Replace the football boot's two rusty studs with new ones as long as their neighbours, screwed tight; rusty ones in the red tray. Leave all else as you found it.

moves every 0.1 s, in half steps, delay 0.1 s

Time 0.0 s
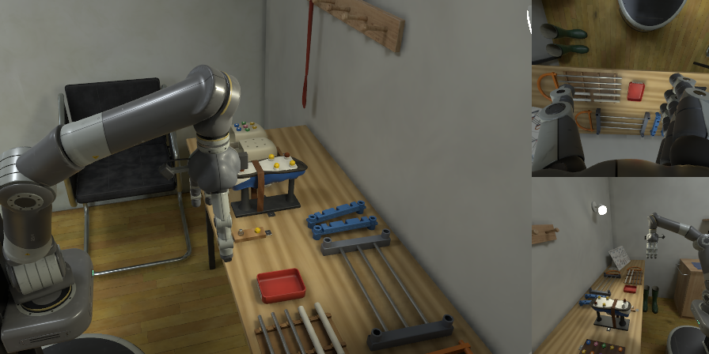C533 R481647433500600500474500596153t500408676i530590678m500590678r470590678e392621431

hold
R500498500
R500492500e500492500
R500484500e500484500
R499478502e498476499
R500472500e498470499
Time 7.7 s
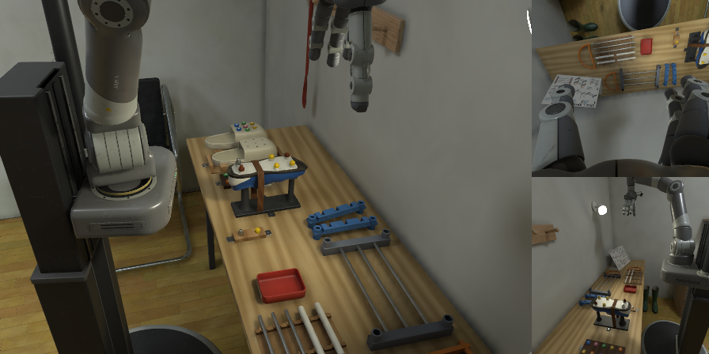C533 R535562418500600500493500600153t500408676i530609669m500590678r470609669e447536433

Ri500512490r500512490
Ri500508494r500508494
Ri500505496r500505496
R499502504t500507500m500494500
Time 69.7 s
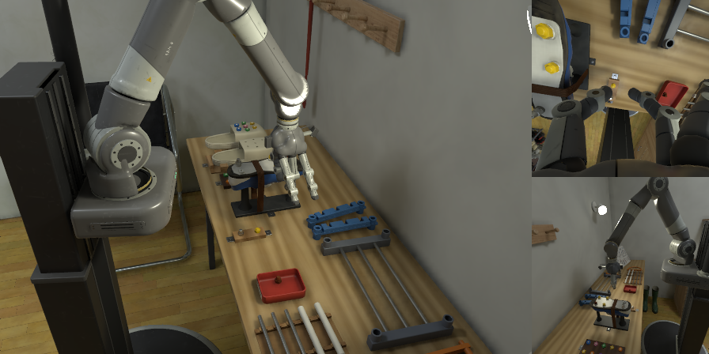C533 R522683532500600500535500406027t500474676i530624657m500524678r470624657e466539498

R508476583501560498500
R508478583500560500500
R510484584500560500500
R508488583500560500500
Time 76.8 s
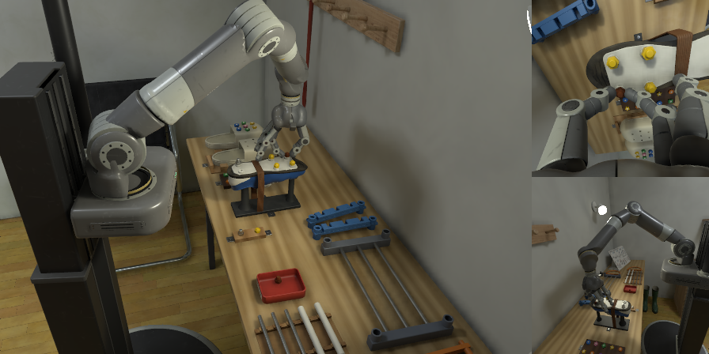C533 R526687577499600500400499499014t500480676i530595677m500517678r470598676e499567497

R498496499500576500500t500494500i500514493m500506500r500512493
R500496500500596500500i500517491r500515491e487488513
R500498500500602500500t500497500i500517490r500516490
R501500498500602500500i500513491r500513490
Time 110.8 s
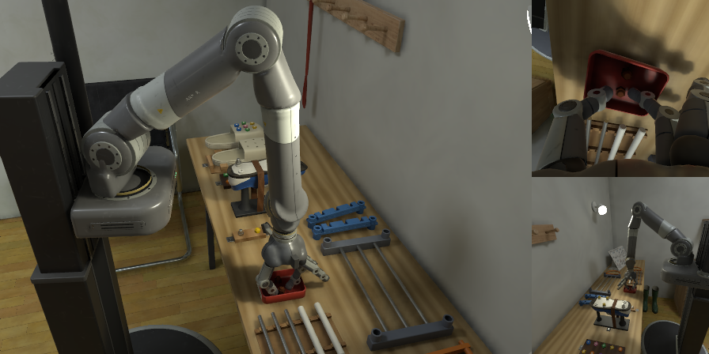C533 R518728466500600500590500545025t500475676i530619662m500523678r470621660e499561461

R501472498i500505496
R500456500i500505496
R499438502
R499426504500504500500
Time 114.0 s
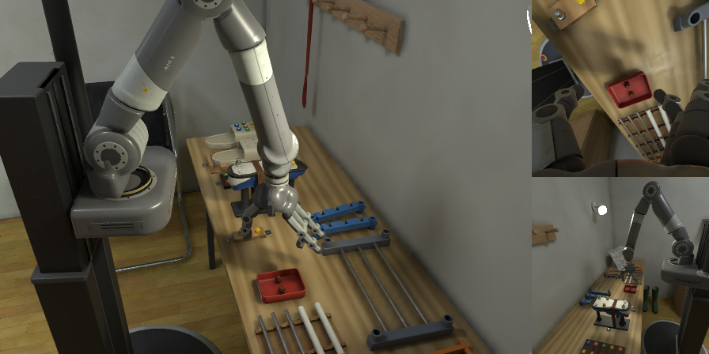C533 R513700486500600500595500469120t500425676i530623658m500568678r470623658e476541474

R490482537500558500500t500507500m500487500
R490482537500558500500t500508500m500488500
R490480535500558500500t500509500m500488500
R490480537502556501500t500509500m500488496e476490519
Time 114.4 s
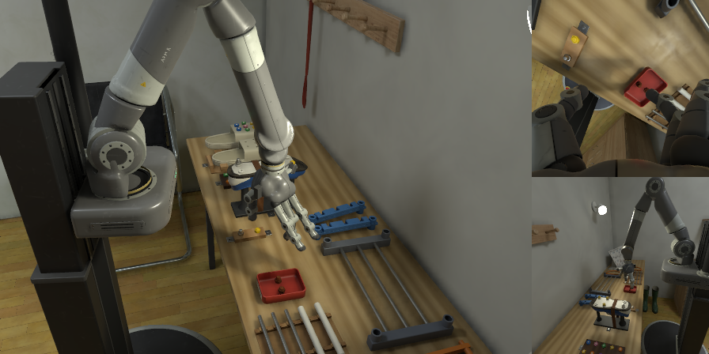C533 R511696495500600499567499426096t500434676i530623658m500553678r470623658e469537484

R490482543502554501500t500509500m500488491e476492521
R487484551500550500500t500509500m500487485e474494531
R482486566500542500500t500510500m500488486
R479490580500528500500t500510500m500489491
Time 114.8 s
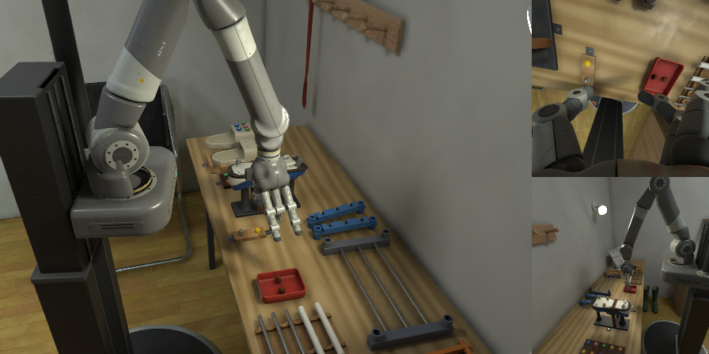C533 R508692504500600500537500407073t500442676i530623658m500538667r470623658e465536488

R478504583500514500500t500510497m500490496
R478524583t500512490m500491499
R481548568t500512486m500494499
R490574543t500511484
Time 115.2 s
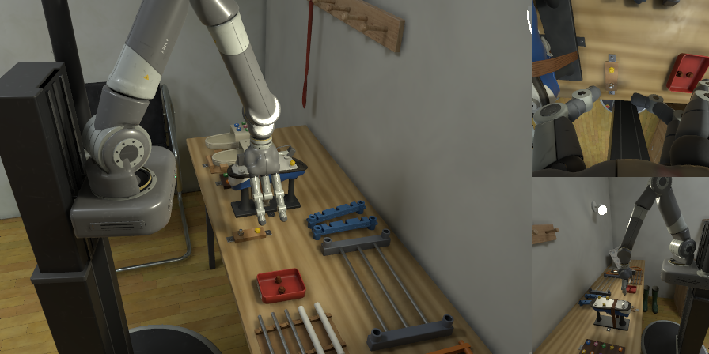C533 R503697524500600499528499404044t500458669i530623658m500525660r470623658e464540503

R495584520t500511489
R498580506t500508494
R499566497t500507498
R501550496t500505500
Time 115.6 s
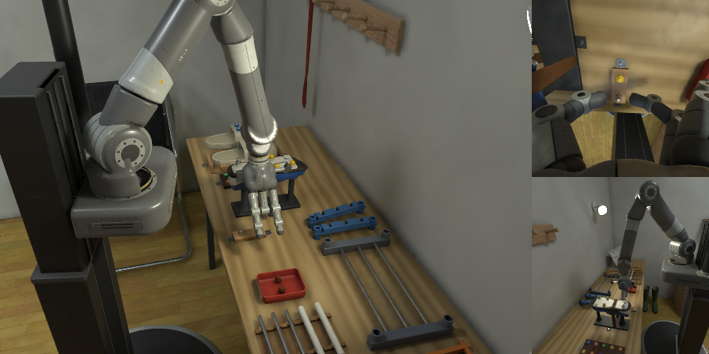C533 R502713527500600499528500404033t500468657i530623658m500524660r470623658e473549511

R501536498t500502501
R500524500t500499500i500500499m500496499r500500499
R500514500t500503501i500501499m500499500r500501499
R500508500t500502500i500501499m500497499r500501499
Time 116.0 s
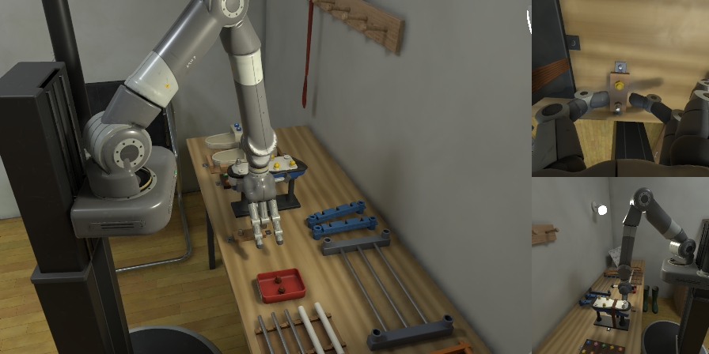C533 R502720527500600500528500404029t500470657i530622660m500523660r470622659e480555514

R500504500t500503501i500504496m500502501r500504497
Rt500502500i500505496r500504496
Rr500503497
Rm500501500
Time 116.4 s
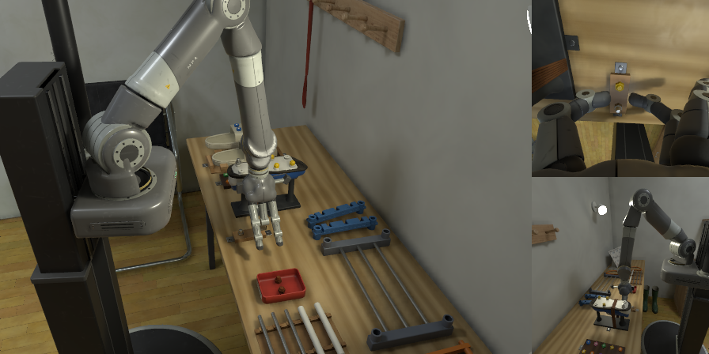C533 R502721527500600500528500404027t500473658i530624658m500524660r470624657e481556514

Ri500501499
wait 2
R499506497
R499514497500502500500
R501520498
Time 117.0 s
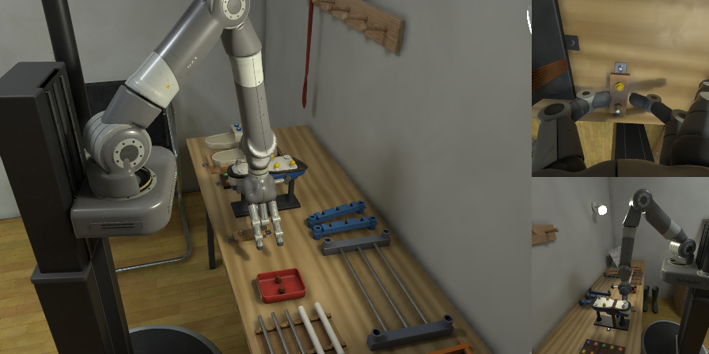C533 R502722527500600500528500404027t500474658i530625657m500524660r470625657e481557514

R501524498
R501524498
R500522500
R500516500
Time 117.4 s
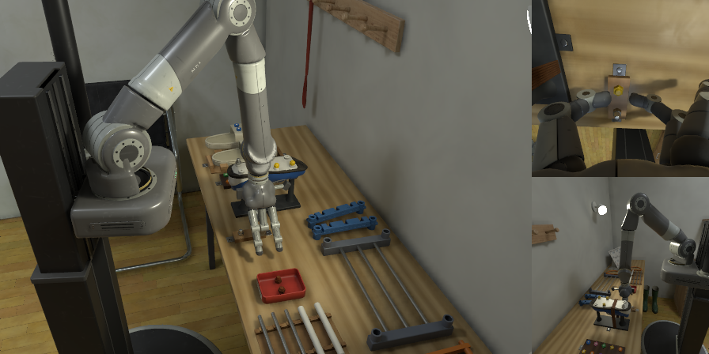C533 R502727526500600500527500404027t500474658i530625657m500524660r470625657e484561516

R500510500t500504500m500496500
R500506500t500505500m500495500
Rm500495500
Rt500504500m500495500
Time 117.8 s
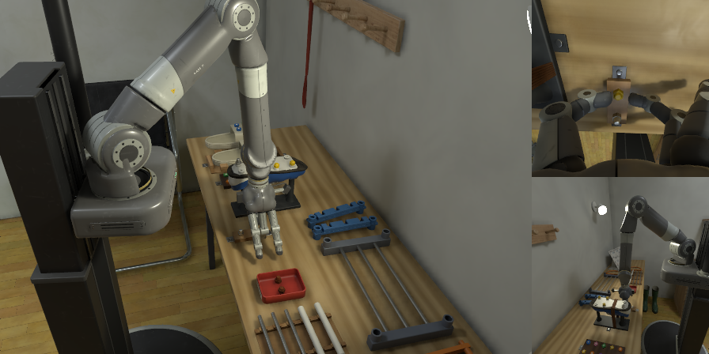C533 R502729526500600500527500404023t500476658i530625657m500522660r470625657e486563517

Rt500503500m500495500
Rt500503500m500495500
Rt500503500m500495500
Rt500504500m500495500
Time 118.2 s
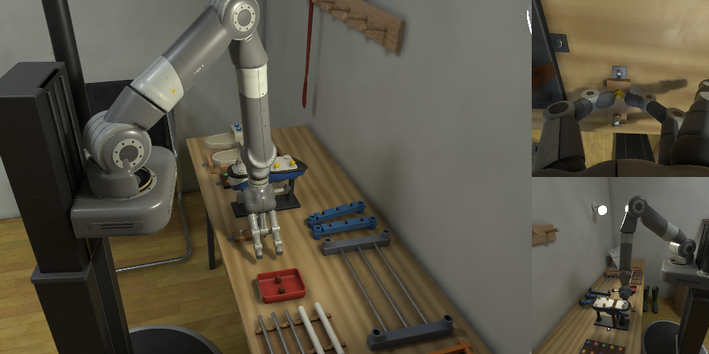C533 R502729526500600500527500404013t500480658i530625657m500516660r470625657e486563517

Rt500504500m500495500
Rt500500499m500499499
Rt500504496i500497503m500492495r500497503
Rt500508494i500493506m500486491r500493506
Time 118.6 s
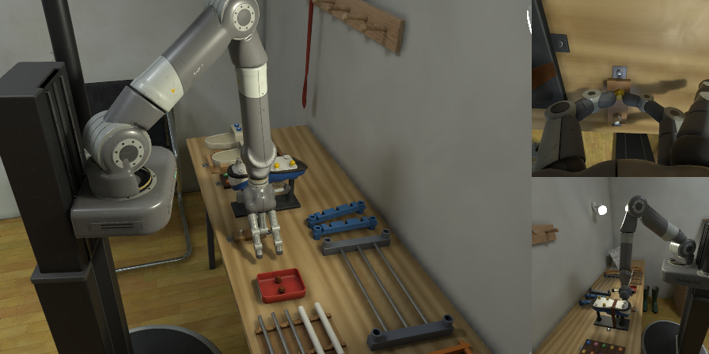C533 R502729526500600500528500404009t500481659i530625657m500513661r470625657e486563517

Rt500512493i500493506m500482489
Ri500492506r500492506
R500498500t500513493i500492506m500481489r500492506
R500494500i500492506r500492506
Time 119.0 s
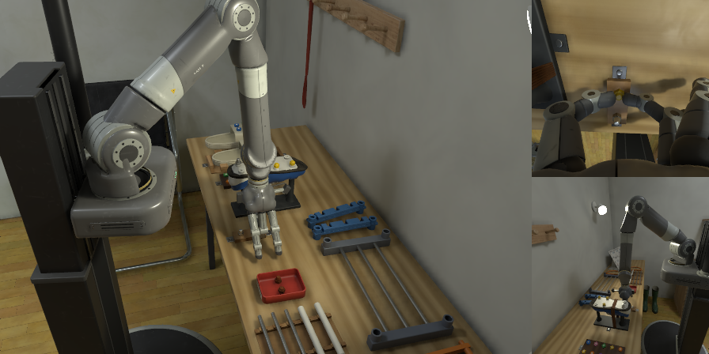C533 R502729526500600500527500404009t500481658i530618663m500513660r470618663e486563517

R498488499i500492505r500492505
R498482499i500492505r500492505
R500478500i500492505r500492505
R500476500i500492505r500492505
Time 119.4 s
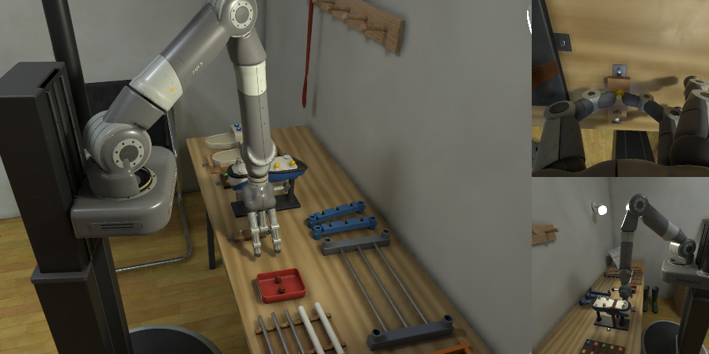C533 R502727526500600500528500404009t500481659i530608670m500513660r470608669e484561516

R500480500i500493504r500492505
R501486498
R501492498
R500496500
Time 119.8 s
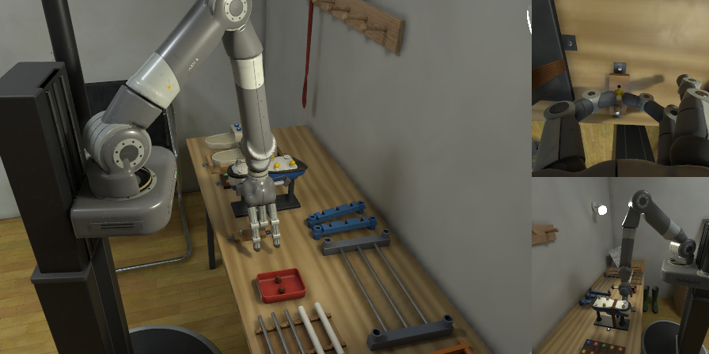C533 R502722526500600500528500404009t500481659i530600674m500513660r470599675e481557514

Ri500498501r500500499
hold
hold
R500488500r500497501
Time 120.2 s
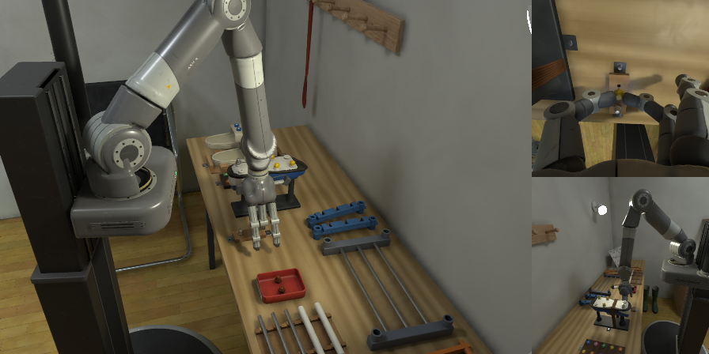C533 R502722526500600500527500404009t500481659i530598675m500513660r470598675e481557514

R500474500
R500458500
R501442503
R504424508500496500500e450448466
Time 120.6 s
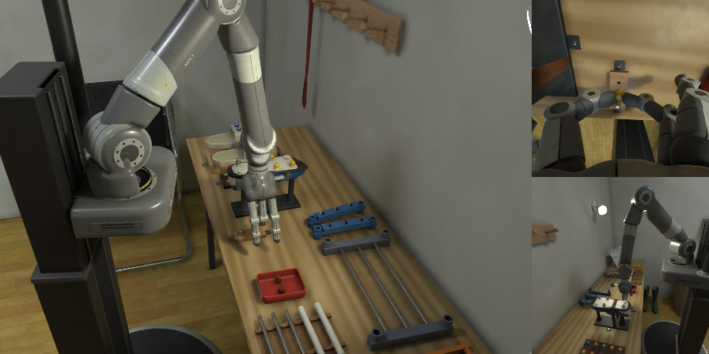C533 R502716526500600500528500404009t500481659i530598675m500513660r470595676e477552512

R506410513499490502500
R512400525499484502500
R520398541500478500500
R526408553498468499500
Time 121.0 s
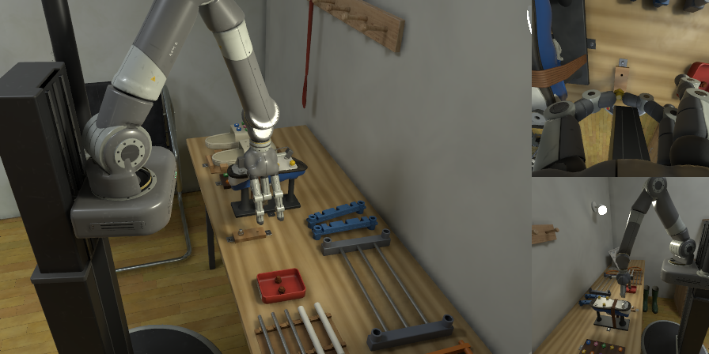C533 R504697530500600500534500406009t500481659i530598675m500513660r470595676e465541504

R533422564497460501500
R539444577499454502500
R541464584499450502500
R544482589499448502500
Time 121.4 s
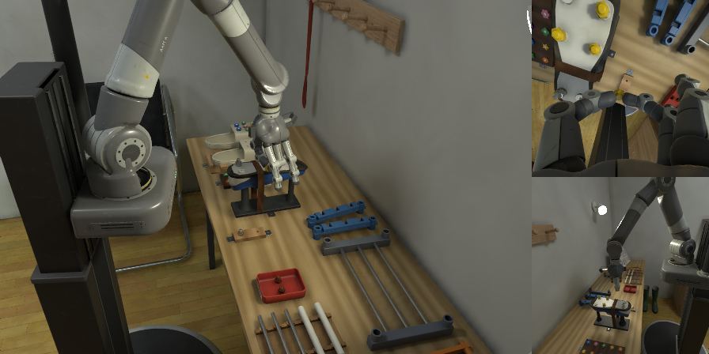C533 R510680543500600500560500420009t500481659i530598675m500513660r470595676e459537502

R544492589500448500500
R539500583502452501500
R536504576502456501500
R533510564503462499500
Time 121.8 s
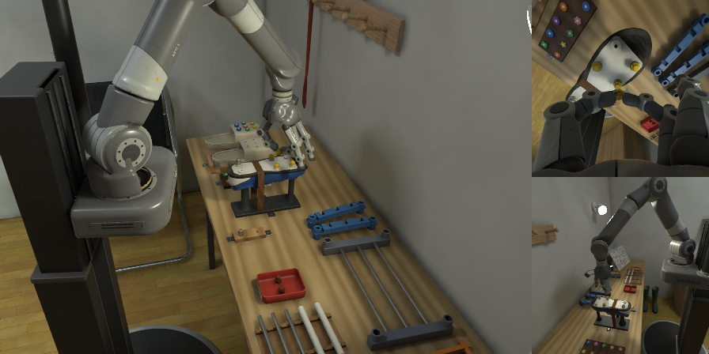C533 R520677563499600499586500449009t500481659i530598675m500513660r470595676e467544509

R526514553503468499500
R519518538501476498500
R512522525500486500500
R506522513502494501500
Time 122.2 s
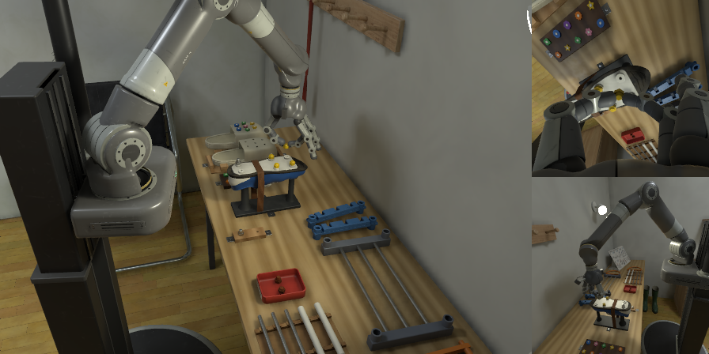C533 R526680575500600499596500472009t500481659i530598675m500513660r470595676e474552515

R503518503503498499500
R500510500
R498504499
R500502500
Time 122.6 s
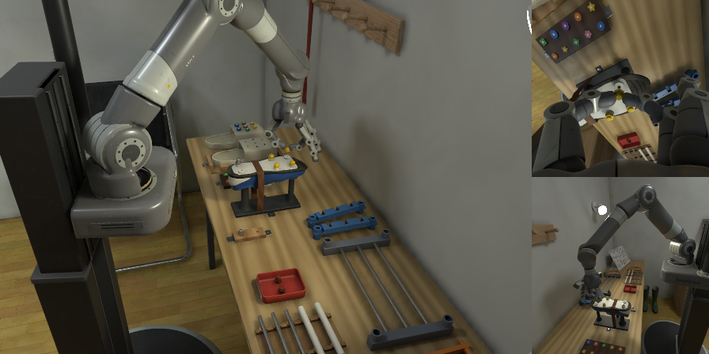C533 R526684577500600500597500475009t500481659i530598675m500513660r470595676e476555517

hold
R501500498
hold
hold
R500504500
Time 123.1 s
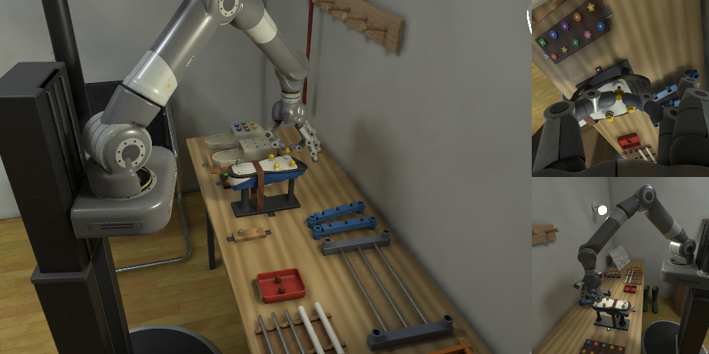C533 R527684577500600500597500475009t500481659i530598675m500513660r470595676e476555517

R500510500
R500514500
R500514500
R498512499
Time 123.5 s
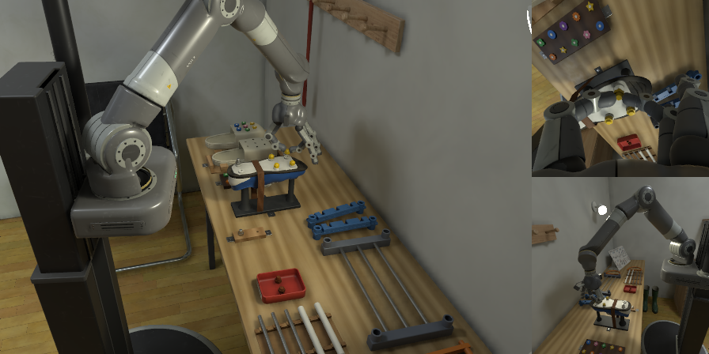C533 R527687577500600500597500475009t500481659i530598675m500513660r470595676e476555518

R500508500
R500506500
R500504500
hold
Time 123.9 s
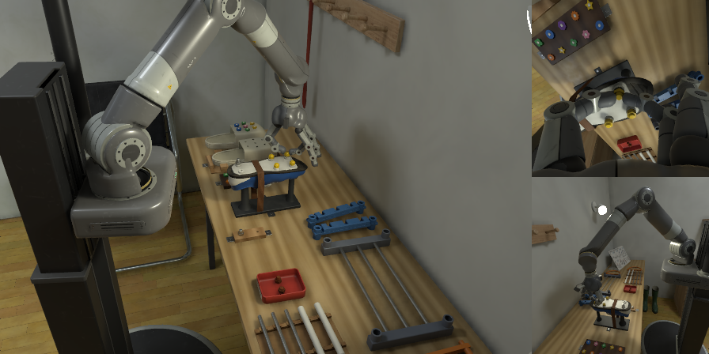C533 R527688577500600500597500475009t500481659i530598675m500513661r470595676e477556518

R501504498500502500500
R501504498500520500500
R501502498500540500500
R499502497498564499500
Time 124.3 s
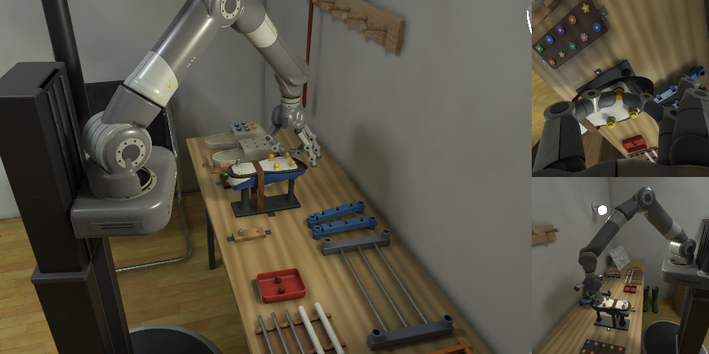C533 R526688577500600500594500465009t500481659i530598675m500513661r470595676e477556519

R499502497498582499500
R499502497500588500500
R499502497500586500500
R499502497500572500500
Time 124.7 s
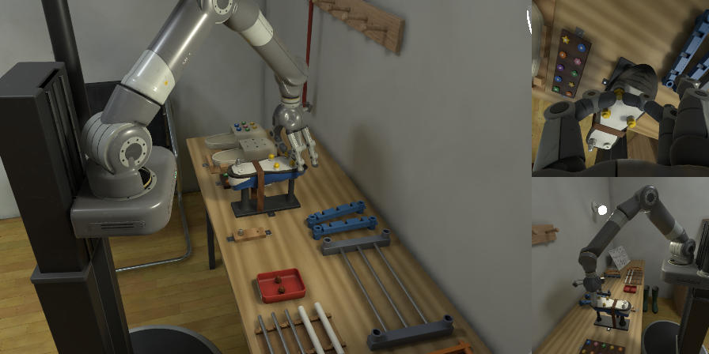C533 R526688577500600500550500413009t500481659i530598675m500513661r470595676e471556524

R501502498500552500500
R501500498500528500500
R501496498
R501494498
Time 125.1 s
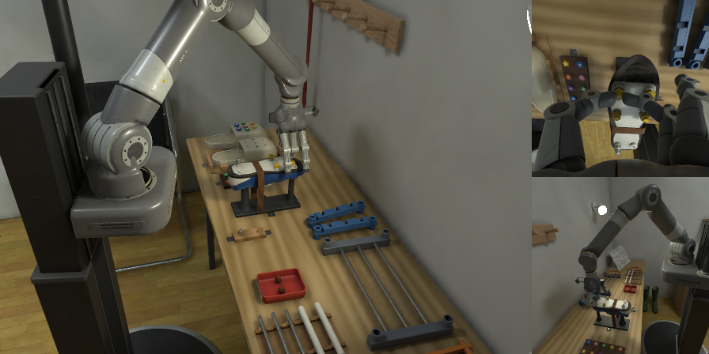C533 R526688577500600500527500404009t500481659i530598675m500513661r470595676e469556526

hold
R500494500
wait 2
R501494498500498500500t500507496m500490494
R501496498t500499500m500499500
R500496500500498500500t500498500m500502500
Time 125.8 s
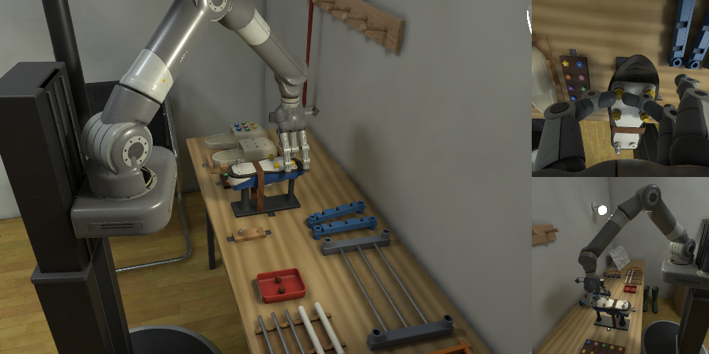C533 R526688577500600500528500404009t500481659i530598675m500513661r470595676e469556526

Rt500497500m500503500
R500498500t500496500m500505500
R500498500t500491499i500511494m500511499r500512494
R501492498t500494499i500516490r500520489
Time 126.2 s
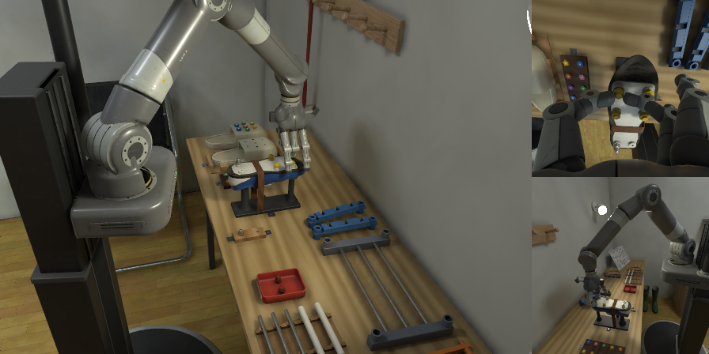C533 R526687577500600500529500404013t500479659i530598675m500515661r470595676e469556526

R501486498t500496499i500520487r500520488e501494490
R498474499500502500500i500517488m500503500r500516489
R498466499t500501500i500512491r500512491
R498468499500502500500i500507494r500509493
